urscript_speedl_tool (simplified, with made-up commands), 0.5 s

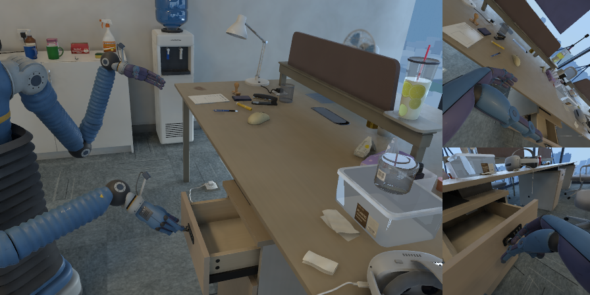R -119 761 973, 62 66 42, 57 -2 -82, 18, tips 16 17 144, 14 64 141, 6 36 80, -9 32 71. L -304 411 1532, 58 18 -79, -73 -32 -61, 116, tips 15 27 139, 23 -111 142, 6 -111 142, -11 -111 137. Camera 1379, 2 43 90, 100 -4 0

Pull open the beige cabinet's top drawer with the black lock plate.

right: speedl(in_tool([-0.132, -0.065, -0.150, 0.00, 0.00, 0.00]), a=5)
right: rq_move(216)
right: set_thumb([0.000, 0.000, 0.000])
right: set_index([0.001, 0.004, 0.001])
right: set_middle([0.000, 0.000, 0.000])
right: set_ring([0.000, 0.000, 0.000])
left: speedl(in_tool([0.000, 0.001, 0.001, 0.00, 0.00, 0.00]), a=5)
left: rq_move(0)
left: set_thumb([0.000, 0.000, 0.000])
left: set_index([0.000, 0.000, 0.000])
left: set_middle([0.000, 0.000, 0.000])
left: set_ring([0.000, 0.000, 0.000])
